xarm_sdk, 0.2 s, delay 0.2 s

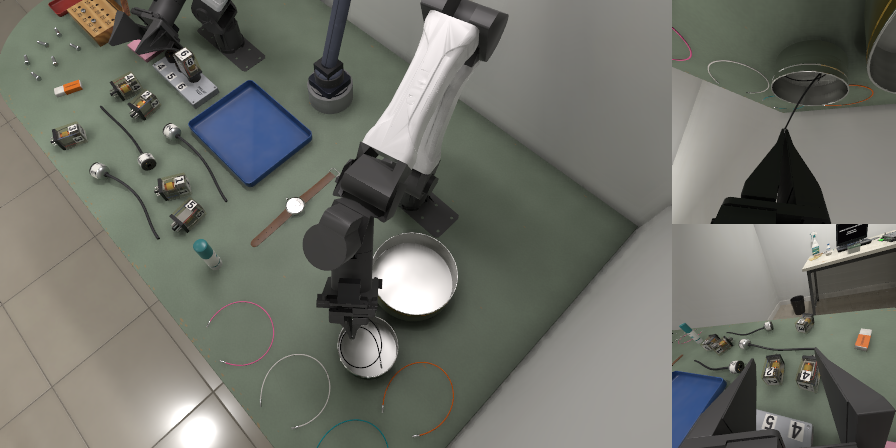R 275 -341 915, 90 34 -26, 33 -94 -9, 75. L 347 430 904, 57 55 -62, -68 74 3, 2. Camera 438 537 1593, -26 -34 -90, -73 68 -5
right.set_servo_cartesian([274.5, -340.6, 914.8, -160.3, -74.0, 0.2])
right.set_gripper_position(850)
left.set_servo_cartesian([346.6, 429.8, 904.1, 177.2, 51.8, -139.6])
left.set_gripper_position(18)

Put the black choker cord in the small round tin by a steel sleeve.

left.set_servo_cartesian([359.6, 438.4, 849.7, 178.5, 47.6, -130.4])
left.set_gripper_position(0)
